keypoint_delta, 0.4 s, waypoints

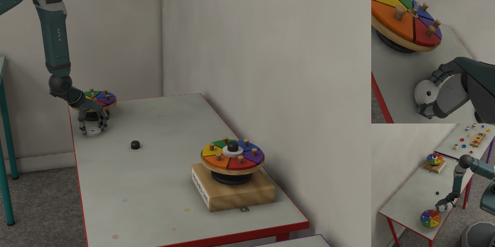R -335 741 1594, 0 100 0, 77 0 64, 51, tips 15 13 124, 24 79 125, 6 79 125. Base. Camera 761, 0 41 91, 100 0 0

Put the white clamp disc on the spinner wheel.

R491445513511500511488500492t500511499i499495499m500494499 B500500500
